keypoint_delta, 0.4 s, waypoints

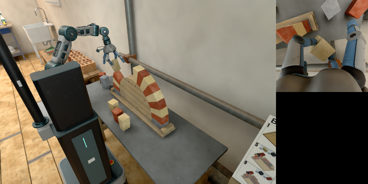R -252 573 1343, 16 98 -6, 38 -1 92, 51, tips 0 -34 156, 102 0 154, 0 36 157, -101 0 154. Base. Camera 821, -4 56 83, 100 7 0

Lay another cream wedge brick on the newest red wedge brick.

R496442448540484480551482442t500528486i496500502m500455473r502500501 B500500500
